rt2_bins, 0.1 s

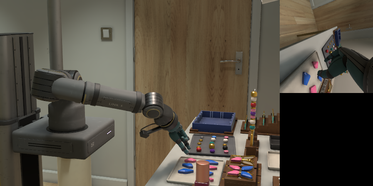R 503 -25 51, 54 3 -84, -4 100 1, 21, tips 13 16 105, 13 62 106, 5 37 62. Base. Camera 717 -1261 466, -28 94 -18, 96 29 0

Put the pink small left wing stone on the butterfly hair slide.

0 128 128 128 128 128 128 189 128 128 128 128 128 128 128 128 128 128 128 128
